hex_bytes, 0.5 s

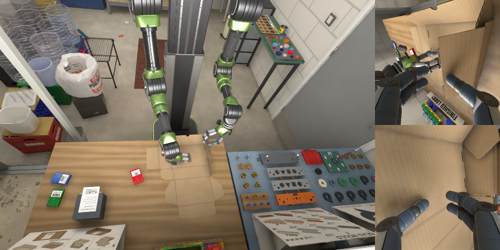R 111 1021 436, 65 74 19, 75 -66 1, 28, tips 0 -23 145, 12 23 147, -12 23 147. L 224 899 498, -67 68 -31, 73 67 -12, 29, tips 0 23 145, 12 -23 147, -12 -24 147. Base. Camera 1853, 10 82 56, 99 -12 0

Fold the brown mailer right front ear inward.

80080080080080080081A8008008008008008008008008007BC83B6AF64D73B894C3A800800800800800800800800800800800800
